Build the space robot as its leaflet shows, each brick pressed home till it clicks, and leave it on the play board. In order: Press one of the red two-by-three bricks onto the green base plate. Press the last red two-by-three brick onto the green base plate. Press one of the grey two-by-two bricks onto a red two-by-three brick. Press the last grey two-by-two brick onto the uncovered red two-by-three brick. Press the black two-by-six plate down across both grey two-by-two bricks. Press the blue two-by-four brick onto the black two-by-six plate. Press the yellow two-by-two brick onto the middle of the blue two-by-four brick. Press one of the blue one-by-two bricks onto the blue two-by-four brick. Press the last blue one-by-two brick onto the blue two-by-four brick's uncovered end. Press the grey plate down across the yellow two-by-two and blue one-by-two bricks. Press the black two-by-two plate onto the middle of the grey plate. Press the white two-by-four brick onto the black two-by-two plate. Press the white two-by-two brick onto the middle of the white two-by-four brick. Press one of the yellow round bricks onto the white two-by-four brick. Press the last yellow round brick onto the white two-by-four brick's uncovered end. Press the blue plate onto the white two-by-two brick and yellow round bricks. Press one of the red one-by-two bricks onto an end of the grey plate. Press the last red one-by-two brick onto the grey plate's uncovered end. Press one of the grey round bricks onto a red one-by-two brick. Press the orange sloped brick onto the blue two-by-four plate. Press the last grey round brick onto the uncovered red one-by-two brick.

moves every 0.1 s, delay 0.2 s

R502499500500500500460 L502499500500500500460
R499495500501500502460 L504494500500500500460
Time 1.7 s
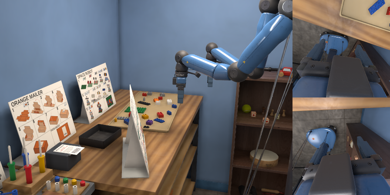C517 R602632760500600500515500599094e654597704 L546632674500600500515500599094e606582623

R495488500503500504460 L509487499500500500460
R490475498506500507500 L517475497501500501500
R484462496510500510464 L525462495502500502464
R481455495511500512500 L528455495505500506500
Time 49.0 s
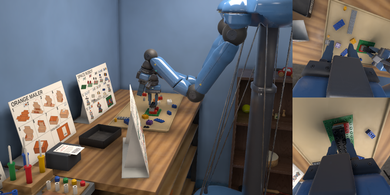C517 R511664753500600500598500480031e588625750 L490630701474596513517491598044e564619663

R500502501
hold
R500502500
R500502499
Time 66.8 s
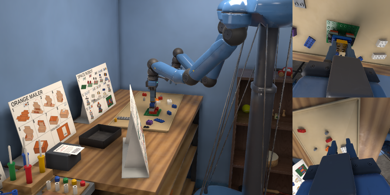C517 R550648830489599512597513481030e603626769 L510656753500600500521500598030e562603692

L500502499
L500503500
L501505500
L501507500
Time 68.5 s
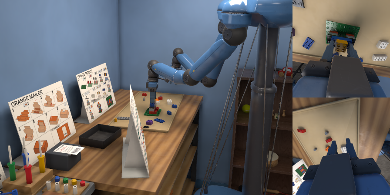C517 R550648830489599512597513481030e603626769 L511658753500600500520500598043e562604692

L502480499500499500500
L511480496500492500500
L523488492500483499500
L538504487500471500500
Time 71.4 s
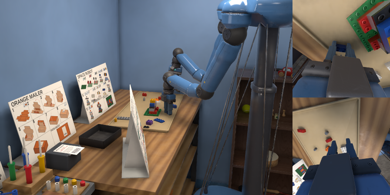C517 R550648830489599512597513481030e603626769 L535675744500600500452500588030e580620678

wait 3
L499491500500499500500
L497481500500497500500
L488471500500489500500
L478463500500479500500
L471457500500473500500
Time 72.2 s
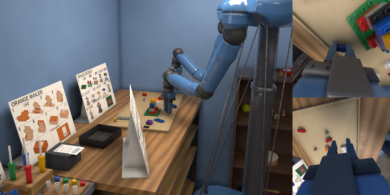C517 R550648830489599512597513481030e603626769 L533670744500600500448500586030e578619679

L467455500500469500500
L466455500500468500500
L468460500501470500500
L473479500500474500500
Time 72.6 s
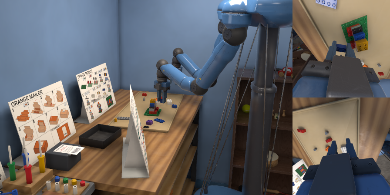C517 R550648830489599512597513481030e603626769 L520651744500600501417499556030e568612685

L478502499499479500500
L487521500499487500500
L495532500500495500500
L499527500
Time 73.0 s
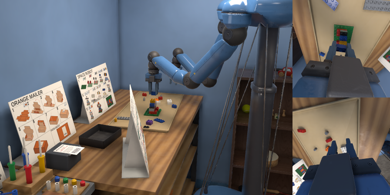C517 R550648830489599512597513481030e603626769 L510644744500600500403500525030e562607688

L500517499
L501508499
L501502500
hold
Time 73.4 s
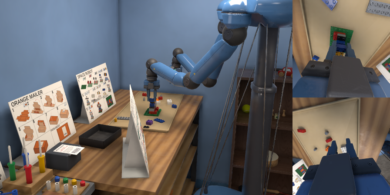C517 R550648830489599512597513481030e603626769 L508655744500600500402500521030e562608686

hold
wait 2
L501500501
L501501503
L501502503
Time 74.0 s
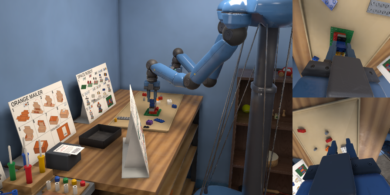C517 R550648830489599512597513481030e603626769 L509656745500600500402500521030e563608686

L500502501
L500502499
L500502499
L500504500
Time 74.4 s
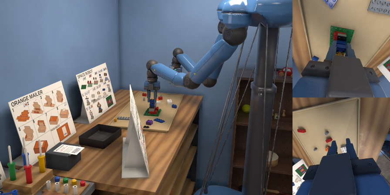C517 R550648830489599512597513481030e603626769 L509657745500600500402500521030e563608687

L500506500
L500506500
hold
hold
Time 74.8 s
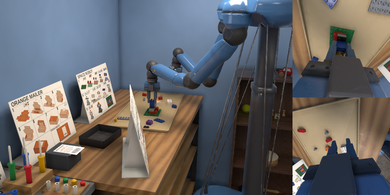C517 R550648830489599512597513481030e603626769 L509658745500600500402500521030e563607687

L500502500
L500501500500499500513
hold
hold
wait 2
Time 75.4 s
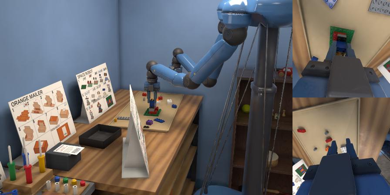C517 R550648830489599512597513481030e603626769 L509658745500600500402500520034e563608687

hold
L501497499
L501490499
L500483500500502500500
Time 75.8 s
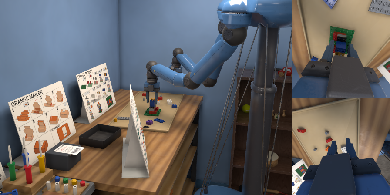C517 R550648830489599512597513481030e603626769 L509658745500600500402500520043e563608687

L502481502499508500500
L505484504498515500500
L510491508498528501500
L514497511498541501500
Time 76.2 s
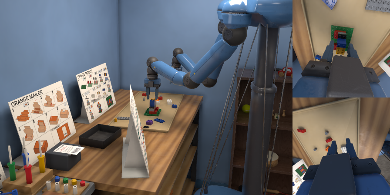C517 R550648830489599512597513481030e603626769 L510650746500600499405500532043e562607688

L516500512498547502500
L516501512498548502500
L516501513498549503500
L515500513499549503500
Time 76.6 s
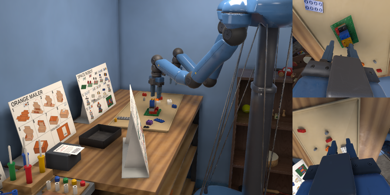C517 R550648830489599512597513481030e603626769 L516650751496600497446500584043e567607690

L516500513499549503500
L516500514500549503500
L516501514501549503500
L516501514501549503500
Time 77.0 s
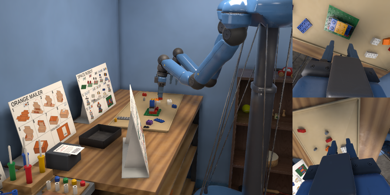C517 R550648830489599512597513481030e603626769 L523650756490600501509500600043e571609691

L517500515501549502500
L518500515502548502500
L518500514503549502500
L518500514503549501500
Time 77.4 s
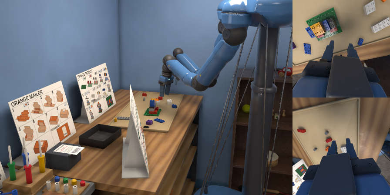C517 R550648830489599512597513481030e603626769 L531650764491599511580500560043e576612690

L518500514503549500500
L519500514503549500500
L519500513503549500500
L519500513503548499500
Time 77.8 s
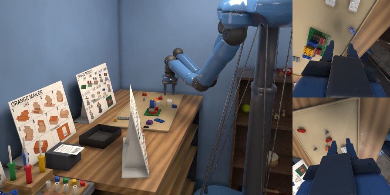C517 R550648830489599512597513481030e603626769 L539650770502598519599500488043e576611691

L517500511503543498500
L514500508502535498500
L510500505501525499500
L506499503501515499500
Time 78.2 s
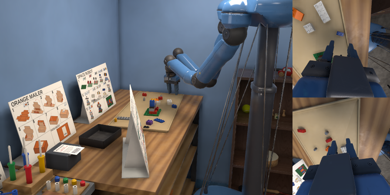C517 R550648830489599512597513481030e603626769 L546651774515597517576500435043e575609694

L503500501501507500500
hold
L500500500500500500500
hold
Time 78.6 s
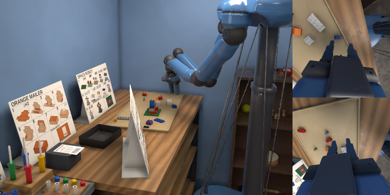C517 R550648830489599512597513481030e603626769 L548651775519597515561500421043e574606697

hold
R500500500
R500505500e500505500 L500504500e500505500
R500513500e500513500 L500513500e500513500
R500520500e500519500 L500520500e500519500
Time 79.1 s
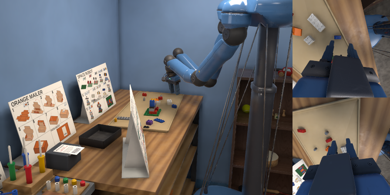C517 R550648830489599512597513481030e603626769 L548651775519597515561500421043e574606697

R500524500e501521499 L500524500e500521499
R500524500e501521499 L500524500e500521499
R500521500e500520500 L500521499e500521500
R501514499e498519502 L500514499e500520500
